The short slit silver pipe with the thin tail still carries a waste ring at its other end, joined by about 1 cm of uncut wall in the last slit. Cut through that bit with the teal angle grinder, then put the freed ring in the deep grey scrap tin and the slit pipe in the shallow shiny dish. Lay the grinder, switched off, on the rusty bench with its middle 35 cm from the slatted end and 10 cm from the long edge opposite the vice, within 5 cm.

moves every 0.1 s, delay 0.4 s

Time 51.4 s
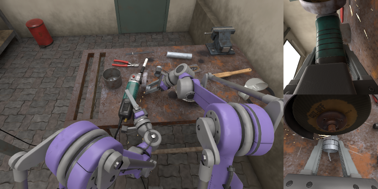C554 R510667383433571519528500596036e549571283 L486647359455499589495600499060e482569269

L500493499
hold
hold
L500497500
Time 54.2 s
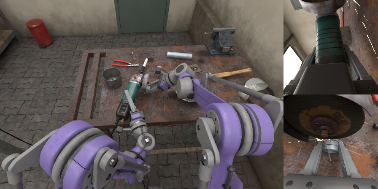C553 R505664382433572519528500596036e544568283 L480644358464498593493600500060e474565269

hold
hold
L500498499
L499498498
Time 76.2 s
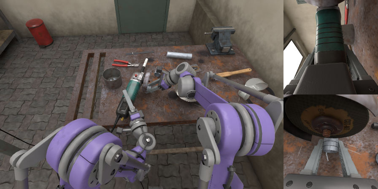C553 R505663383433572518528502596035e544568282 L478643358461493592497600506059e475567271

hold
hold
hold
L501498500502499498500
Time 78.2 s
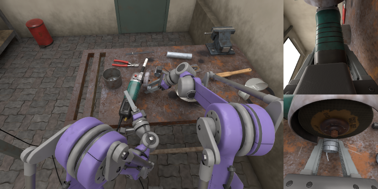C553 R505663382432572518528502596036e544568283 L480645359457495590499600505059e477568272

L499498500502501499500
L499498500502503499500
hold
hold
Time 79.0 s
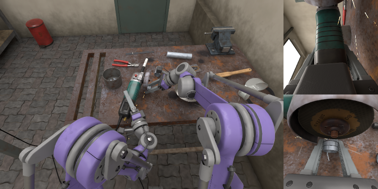C553 R505663382433572518528502596035e544568282 L479645359459495591499600506059e477568272

hold
hold
hold
L498498499502502499500
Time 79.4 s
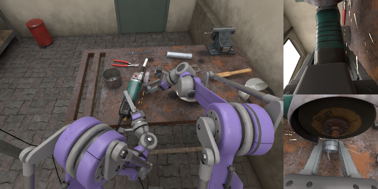C553 R505663382432572517527502596036e544568283 L479645359459495591500600506059e477568272

L497499499502503499500
L497498499501502499500
hold
hold
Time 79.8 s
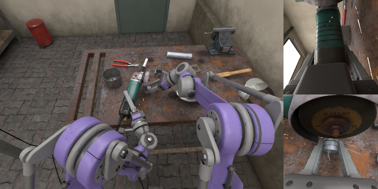C553 R505663382432572518528502596035e544568283 L479645359460495591500600506059e477568272

hold
hold
hold
hold
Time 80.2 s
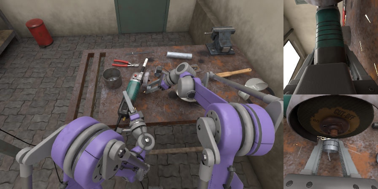C553 R505663382433572518528502596036e544568283 L478645359462495592500600506059e476568272

hold
hold
hold
L499498499502502499500
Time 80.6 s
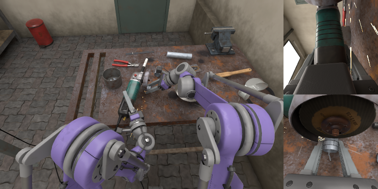C553 R505663382433572518528502596036e544568283 L478645359462495592500600505059e476568272

hold
hold
L500498499501501499500
hold
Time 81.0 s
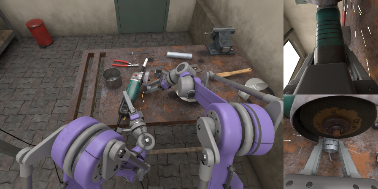C553 R505663382433572518527502596036e544568283 L478645359462495593500600506059e476568272

hold
hold
hold
hold
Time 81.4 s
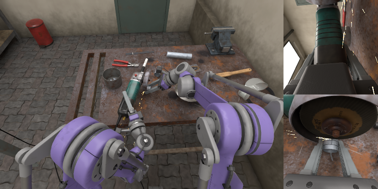C554 R511666382433572517527502596035e549571283 L484649359464495593501600506059e481571273

hold
hold
hold
L499493500
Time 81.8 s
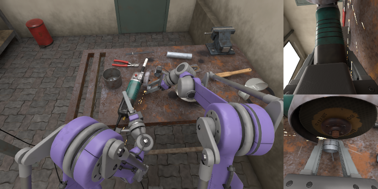C553 R505663382433572518528502596036e544568283 L478646359464495593500600506059e476568272

L498488500
L497488500
L498491500
hold
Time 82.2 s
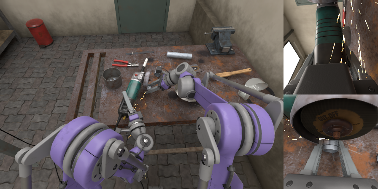C553 R505663382433572517527502596035e544568283 L478645359464495593501600506059e476568272

hold
hold
hold
hold
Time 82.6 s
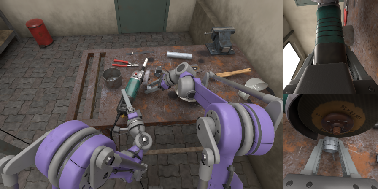C553 R505663382433572518528502596035e544568283 L477642359464495593500600505059e473565269

L500497500503500498500
hold
hold
hold
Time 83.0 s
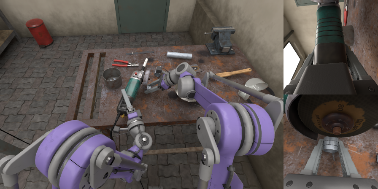C553 R505663382433572518528502596035e544568283 L477642359464495593500600505059e473565269

hold
hold
R500502500500501499510
R500501500500501499508 L499495500
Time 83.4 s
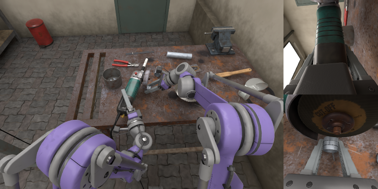C553 R505663382433572518528502596035e544568283 L477642359464495593500600505059e473565269

R500499500501500499500 L498492500
R500496499505499498500 L497491500
R502495498511499497500 L497492500
R502495498515500496500
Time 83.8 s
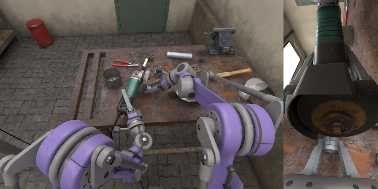C553 R505663382433572519528502596041e544568282 L477642359464495593500600505059e473565269

R502496498517500495500 L500496499
R502497499518500495500
R502498499516500495500
R501499499510500497500
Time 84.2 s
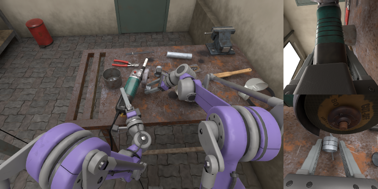C553 R506662382436571528527487595043e543565277 L476640360464495593500600505059e471564267

hold
hold
R500500499500501500460
R500500499500500500460
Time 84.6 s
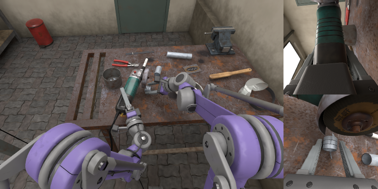C553 R507661382440567543526465590043e543562272 L476640359464495593500600505059e471564267

R500499499500500500460
R500499500500500500465
R500500499
R500500499
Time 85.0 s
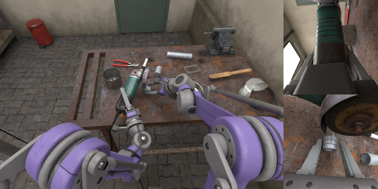C554 R512664382440567544526464590036e548565272 L481643360464495593500600505059e477567267

R500499499499500500500
R500499501493500502500
R501498504486500505500
R502498507483500505500
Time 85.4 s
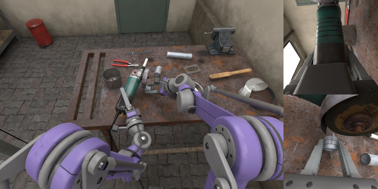C554 R512664382440567544526464590035e548565272 L481643360464495593500600505059e477567267

R503498508482500505500
R503499509482500505500
R503499509483500505500
R503500509483500506500
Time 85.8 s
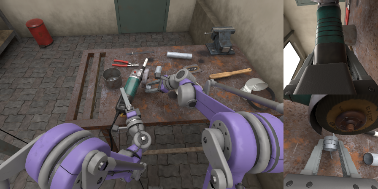C553 R507661383437570534527479594035e543563275 L476640360464495593500600505059e471564267

R503501508483500506500
R502501505483500505500
R501501502484500504510
R500501501490500503509
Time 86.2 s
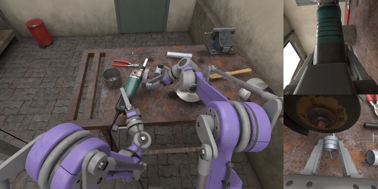C553 R508660387432572515528506596035e545569284 L476640359464495593500600505059e471564267

hold
R500500499
R500499499501500499504
R500500499506500498500
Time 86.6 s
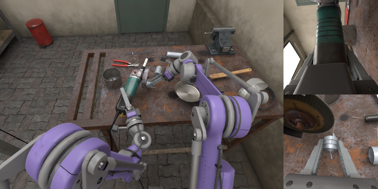C554 R514664390427568497526533591041e552583296 L481644360464495593500600505059e477567267

R499501499511500497500
R498501499512500497500
R498501500511500497500
R499501500507500498500
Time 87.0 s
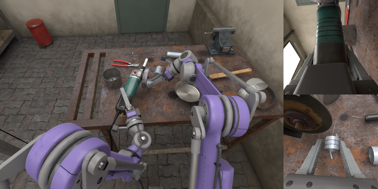C553 R509661390428569499527529592046e546579295 L476640360464495593500600505059e471564267

hold
hold
hold
hold
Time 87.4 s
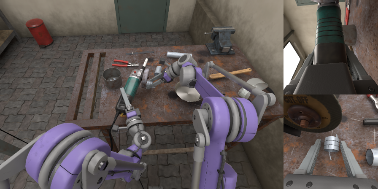C553 R508662390430571509527515595048e546575291 L476640360464495593500600505059e471564267

hold
hold
hold
hold
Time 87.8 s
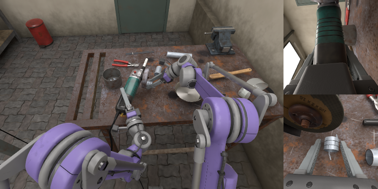C554 R513665390430571510527514595048e551578291 L481643360464495593500600505059e477567267

hold
hold
hold
hold
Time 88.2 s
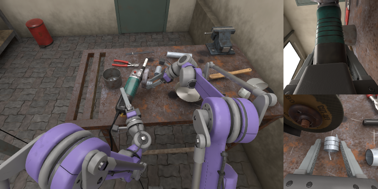C554 R514665390430571509527514595048e551578291 L481643360464495593500600505059e477567267

hold
hold
hold
hold
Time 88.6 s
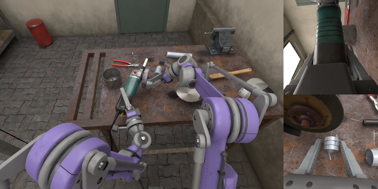C553 R508662390430571510527514595048e545574290 L476640359464495593500600505059e471564267

hold
hold
hold
hold
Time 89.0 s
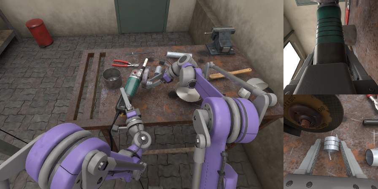C553 R508662390430571510527514595048e545574290 L476640359464495593500600505059e471564267

hold
hold
hold
hold
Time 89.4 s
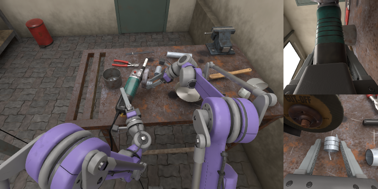C553 R508662390430571510527514595048e545574290 L476640359464495593500600505059e471564267

hold
hold
hold
hold
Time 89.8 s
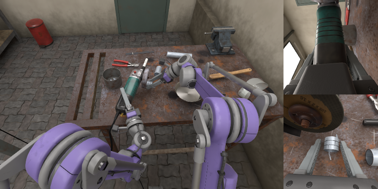C553 R508662390430571510527514595048e545574290 L476640359464495593500600505059e471564267

hold
hold
hold
hold
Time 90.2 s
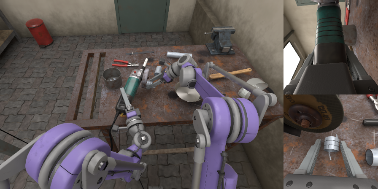C553 R508662390430571510527514595048e545574290 L476640359464495593500600505059e471564267

hold
hold
hold
hold
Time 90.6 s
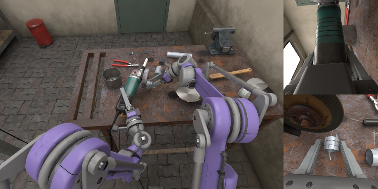C553 R508662390430571510527514595048e545574290 L476640359464495593500600505059e471564267

hold
hold
hold
hold
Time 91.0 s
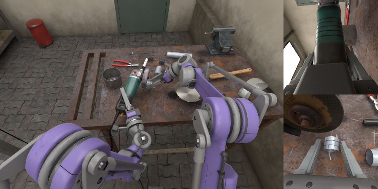C553 R508662390430571510527514595048e545574290 L476640359464495593500600505059e471564267

hold
hold
hold
hold
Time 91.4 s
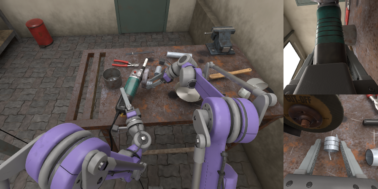C553 R508662390430571510527514595048e545574290 L476640359464495593500600505059e471564267

hold
hold
hold
hold
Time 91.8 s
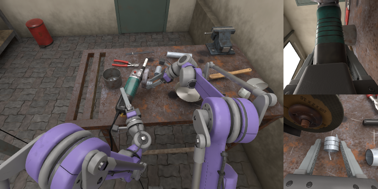C553 R508662390430571510527514595048e545574290 L476640359464495593500600505059e471564267

hold
hold
hold
hold
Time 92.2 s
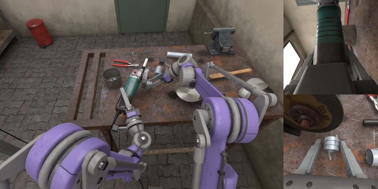C553 R508662390430571510527514595048e545574290 L476640359464495593500600505059e471564267

hold
hold
hold
hold
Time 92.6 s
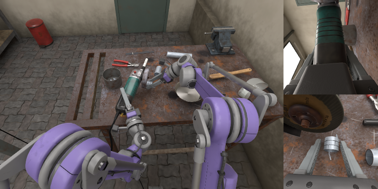C553 R508662390430571510527514595048e545574290 L476640359464495593500600505059e471564267

hold
hold
hold
hold
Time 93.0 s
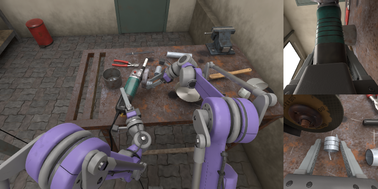C553 R508662390430571510527514595048e545574290 L476640359464495593500600505059e471564267

hold
hold
hold
hold
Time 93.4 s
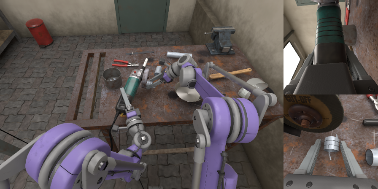C553 R508662390430571510527514595048e545574290 L476640359464495593500600505059e471564267

hold
hold
hold
R499500499500500500495
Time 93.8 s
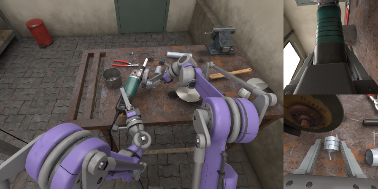C553 R508662390430571510527514595048e545574290 L476640359464495593500600505059e471564267

R499501500499500500500
R499502502498500500500
hold
hold
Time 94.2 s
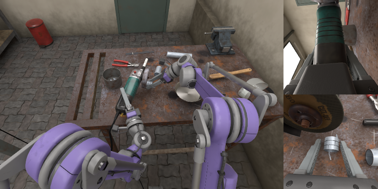C553 R508662390430571510527514595048e545574290 L476640359464495593500600505059e471564267

R500499499500500501460
R500499499500500501460
R500500500500500500490
R500500500500500500490
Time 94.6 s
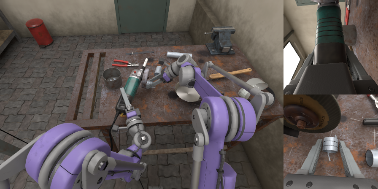C554 R513666391430571508527516595043e551579292 L481644360464495593500600505059e477567267

R500500499501500500490
hold
hold
R500500500504500499500
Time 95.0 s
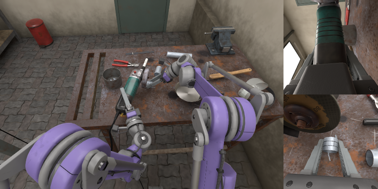C554 R513666391430571508527516595035e551579292 L481643360464495593500600505059e477567267

R500500500508500498500
R500500500509500497500
R500500500509500497500
R501500500510500497500
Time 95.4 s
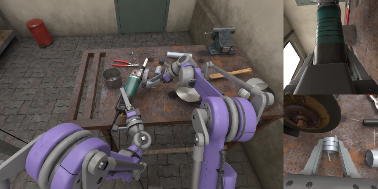C553 R508663390430571509527515595035e545575292 L476640359464495593500600505059e471564267

R501501500510500497500
R501502500
R500503500
hold
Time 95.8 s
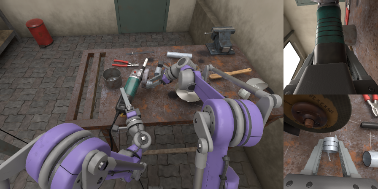C553 R508662391433572519528501596035e545572288 L476640360464495593500600505059e471564267

hold
R501503500
hold
hold
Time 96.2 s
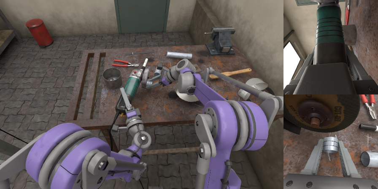C553 R508663391435572524528494596035e544570286 L476640360464495593500600505059e471564267

hold
hold
hold
hold
